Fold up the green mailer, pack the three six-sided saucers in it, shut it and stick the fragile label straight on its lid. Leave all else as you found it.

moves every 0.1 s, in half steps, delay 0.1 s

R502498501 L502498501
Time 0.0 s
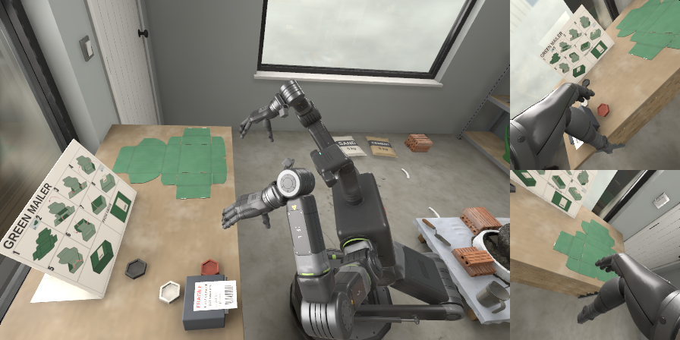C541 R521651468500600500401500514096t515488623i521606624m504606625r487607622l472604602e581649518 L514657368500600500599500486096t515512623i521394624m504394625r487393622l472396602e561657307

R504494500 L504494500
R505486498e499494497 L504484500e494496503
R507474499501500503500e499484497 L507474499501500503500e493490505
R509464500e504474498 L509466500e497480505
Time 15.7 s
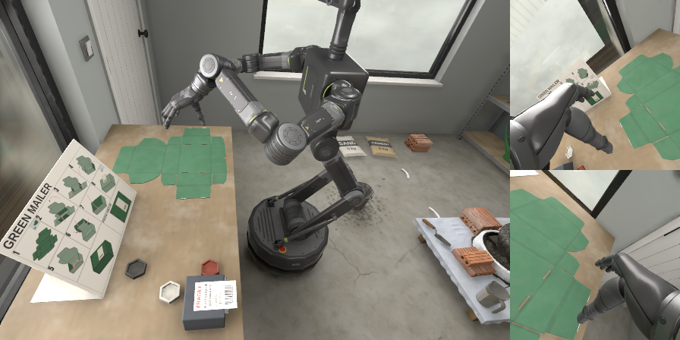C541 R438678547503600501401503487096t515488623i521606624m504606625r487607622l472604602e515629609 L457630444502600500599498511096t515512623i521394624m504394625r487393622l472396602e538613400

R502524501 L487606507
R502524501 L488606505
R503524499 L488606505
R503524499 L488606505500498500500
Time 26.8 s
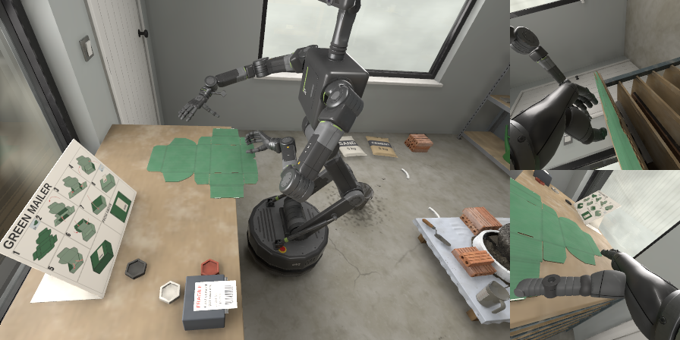C541 R443696564483594469455465418096t611488565i526636606m504653602r482644598l461623586e530638623 L516698515410543499503505400052t515487625i521420626m504419625r488419622l473417609e557663414

R503532495t506503487i501505495 L502516497500502500500e500498500
R502566492t505504489 L502532497e503504502
R501586489t504503489i500505495 L501536498e507508504
R501582489t503501483i500504494 L503532499e508510507
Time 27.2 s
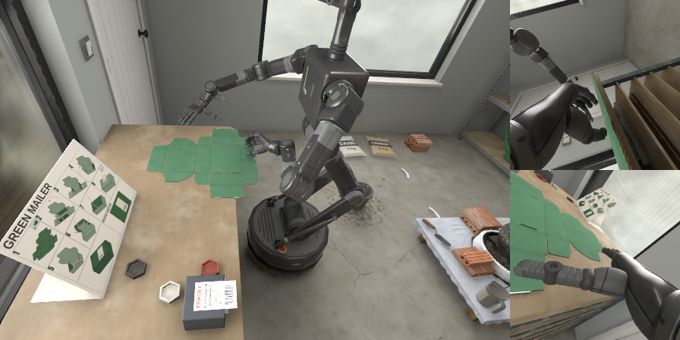C541 R443706563483594469455465418096t618496554i526640601m504653602r482644598l461625583e529642620 L516703515410543500502505400052t515487625i521420626m504419625r488419622l473417609e557663414

R501550494t503503484i500504495 L503526499
R501518494t503505486i501504494l500500501 L501526498
R494498474499496502500t502504491 L501514498
R492496449500490500500i501504495l501499501
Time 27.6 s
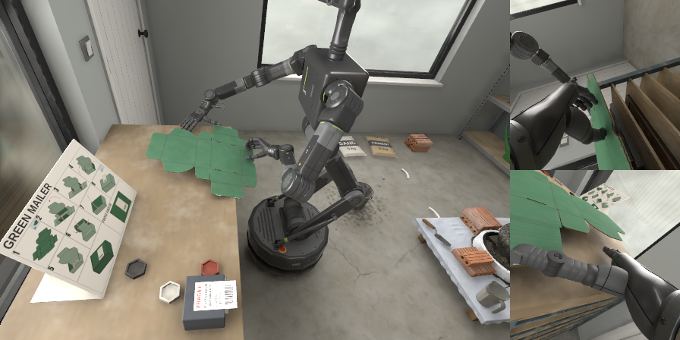C541 R443715561483594469455465418096t621499535i527643598m504653602r482644598l461625583e528648613 L516709515410543500502505400052t514487625i521420626m504419625r488419622l473417609e559665416

R490496437502488501500l501499502 L501500498t501500500
R489498439502490501500 L498496499
R494498462500494500500i500500499 L486468497t502500499
Ri500499501l500500499 L466442495
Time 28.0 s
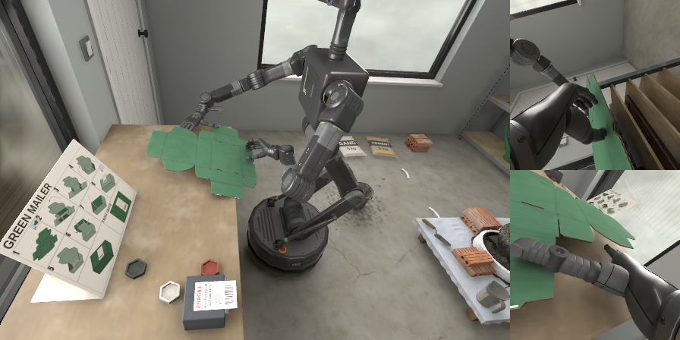C541 R441715549486593468462465415096t622501532i527646594m504653602r482644598l462624585e524649605 L516708515410544500502505400052t514487625i521420626m504419625r488419622l473417609e559665416

Ri500498502 L441452494t501500500e461466492
Ri499496505l500500499 L423478493e458468497
Ri499495505l500500501 L414494490e462472502
R501498498i499496504 L418498490t499500500e469478503
